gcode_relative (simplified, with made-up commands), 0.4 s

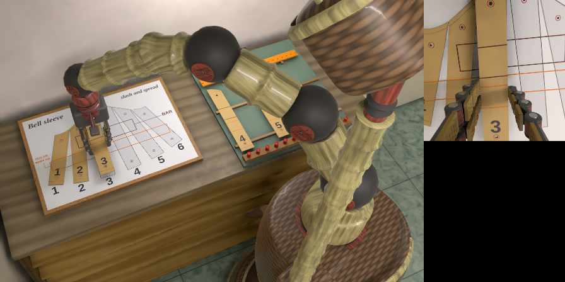R 649 310 61, 0 0 -100, -34 -94 0, 42. Base. Camera -182 636 1291, 42 -39 -82, -66 -75 3

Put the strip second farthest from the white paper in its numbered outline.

G91 G1 X2.6 Y-1.9 Z-2.4 A0.4 B0.2 C-0.5 S40.9
